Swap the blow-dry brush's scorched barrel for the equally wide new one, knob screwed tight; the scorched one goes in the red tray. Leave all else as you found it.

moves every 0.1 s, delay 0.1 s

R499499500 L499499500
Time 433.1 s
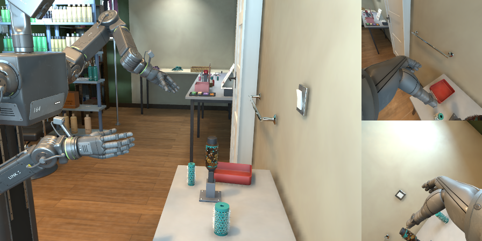C515 R466566455579487560560491420081t513490603i518589604m503590605r489590602l476588586e351608457 L498552570564567463457491410080t513510603i518411604m503410605r489410602l476412586e427487621

hold
Li501500500r500509501l500502501
Lm501500500r500536496l502520506
Li502500500m502500500r502554473l505545497
Lr502545457l506552473
Lr502521461l504534460
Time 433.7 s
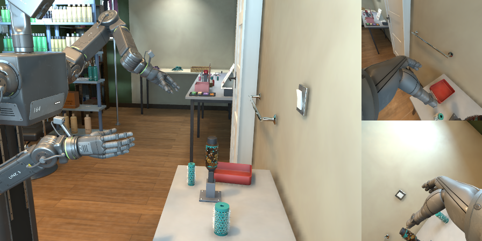C515 R466566455579487560560491420081t513490603i518589604m503590605r489590602l476588586e352608457 L498552570564567463457491410080t513510603i519411604m504411605r489446597l478434591e427487621

hold
Ll500500488
Lr500500498l501500497
L498500500r500500498l501500498
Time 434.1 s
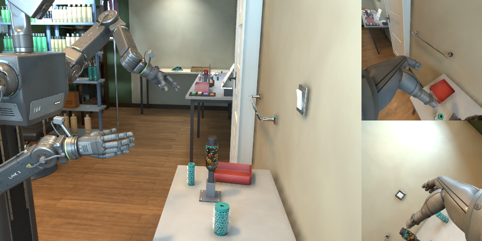C515 R466566455579487560560491420081t513490603i518589604m503590605r489590602l476588586e352608457 L498552570564567463457491410080t513511603i520411604m505411605r491467559l482468553e427487621

L497501503498498501500
L495502507495496504500e495499503
L492503512491493507500r500499499l500499499e489497506
L489504515487490509500e484496508
L485505518481486511500e480497512
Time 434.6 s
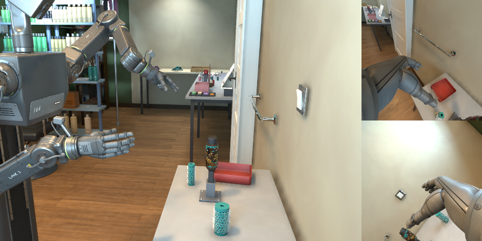C515 R466566455579487560560491420081t513490603i518589604m503590605r489590602l476588586e351608457 L497553572563568462461485409080t513511603i520411604m505411605r492467556l483468550e425486622

L481506519475483513500e475498515
L479505517469480515500e471500518
L477503513463477516500e468502519
L477498506456474515500e465506521
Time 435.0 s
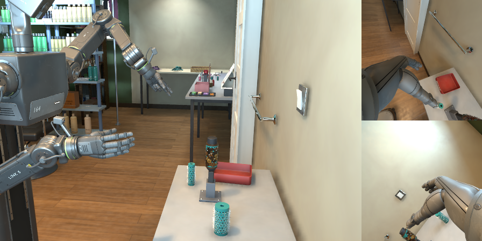C515 R466566455579487560560491420081t513490603i518589604m503590605r489590602l476588586e351608457 L492555578561566455482457412080t513511603i520411604m505411605r492466556l482467550e417486627

L479491500449472514500e462509523
L483482494442470513500e461514524
L489471491436468511500e461519525
L496461491431466510500e463525525
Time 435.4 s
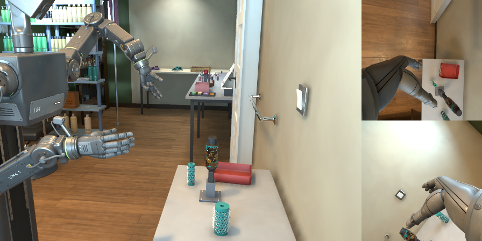C515 R466566455579487560560491420081t513490603i518589604m503590605r489590602l476588586e352609457 L485553578567547443516416449080t513511603i520411604m505411605r492466556l482467550e405488635

L504451496427464509500e465531525
L512445504424463509500e469536524
L517443516422462509500e474540522
L521446528422461511500e479543520
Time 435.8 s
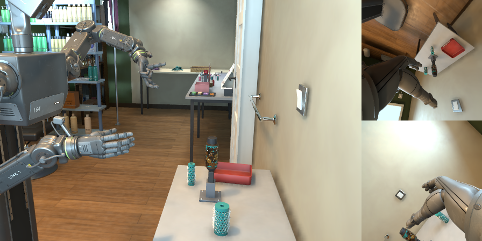C515 R466566455579487560560491420081t513490603i518589604m503590605r489590602l476588586e352609457 L485540576584514448531408525080t513511603i520411604m505411605r492466556l482467550e393497643

L523455539423462515500e484544518
L523469545425464519500
R499500499 L522486546429466523500
L520503542433470527500e502542510
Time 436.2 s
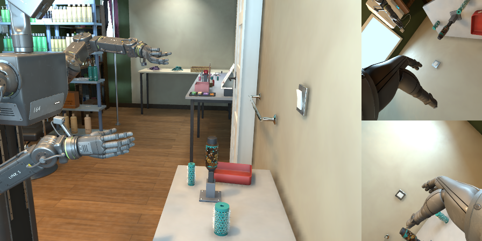C515 R466566456579487560560491420081t513490603i518589604m503590605r489590602l476588586e352608457 L493522587599498488511471595080t513511603i520411604m505411605r492466556l482467550e387512649

L517517533438474531500e507536507
L512528520443479534500e511533505
L507535507449484537500e515530503
L501537495455489537500e515525502
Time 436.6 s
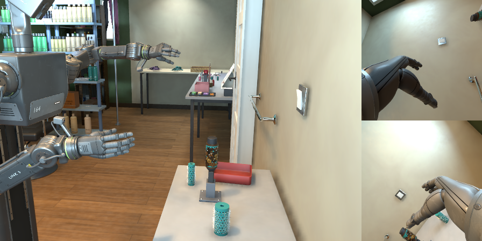C515 R466566456579487560560491420081t513490603i518589604m503590605r489590602l476588586e352608457 L500524602594532512474544586080t513511603i520411604m505411605r492466556l482467550e388524652

L496536485461493537500e516520501
L492533479466496535500e516515500
L489528475472499532500e515511500
L487522474477501528500e514508500
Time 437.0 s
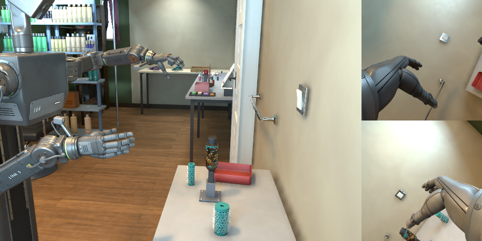C515 R466566456579487560560491420081t513490603i518589604m503590605r489590602l476588586e352609457 L500539599567574493437561548080t513511603i520411604m505411605r492466556l482467550e393532652

L486516475481502524500e512506500
L486512478486503520500e510504500
L488508483490503515500e508503500
L491504488493502510500e506501500
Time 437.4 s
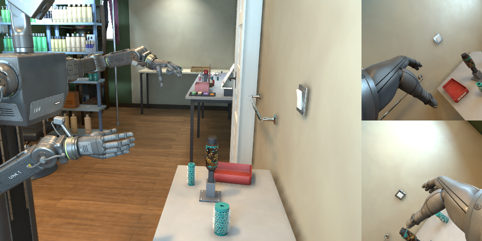C515 R466566455579487560560491420081t513490603i518589604m503590605r489590602l476588586e352609457 L495547591542587472421549536080t513511603i520411604m505411605r492466556l482467550e398534652

L495501493496501506500e503501500
Le502500500
hold
hold
